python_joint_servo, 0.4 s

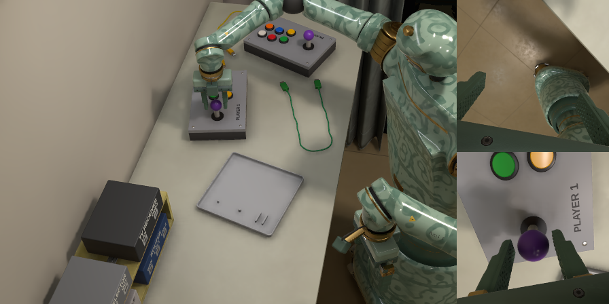R joints 120 53 -118 79 -105 93 -80, 576 -395 103, 1 0 -100, -96 28 -1, 47. L joints 159 67 -125 117 158 -122 87, 409 338 269, 0 0 -100, 0 -100 0, 110. Torso joints 235. Base. Camera 786 951 1426, -11 -65 -75, -96 26 -8
right.servo_j([2.095, 0.927, -2.061, 1.381, -1.829, 1.628, -1.392])
right.gripper.move(0.047)
left.servo_j([2.781, 1.175, -2.173, 2.041, 2.756, -2.123, 1.519])
left.gripper.move(0.110)
torso.move(0.235)
base.move(0.000, 0.000, 0.000)

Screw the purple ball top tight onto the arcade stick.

right.servo_j([2.113, 0.919, -2.094, 1.380, -1.805, 1.615, -2.217])
